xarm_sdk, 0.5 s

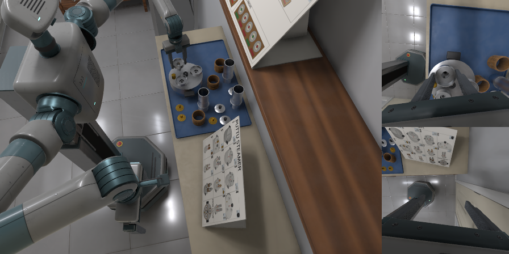R 370 -475 474, 0 0 -100, 0 -100 0, 128. L 436 333 147, 0 0 -100, 92 39 0, 63. Base. Camera 531 -618 1209, -3 47 -88, 100 -1 -4
right.set_servo_cartesian([370.3, -475.0, 473.9, -179.9, 0.1, 0.0])
right.set_gripper_position(850)
left.set_servo_cartesian([436.2, 333.2, 147.4, -180.0, 0.2, 113.0])
left.set_gripper_position(421)
base.move(0.0, 0.0, 0.0)

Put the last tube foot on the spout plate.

left.set_servo_cartesian([437.2, 333.0, 137.1, -180.0, 0.2, 112.5])
left.set_gripper_position(336)
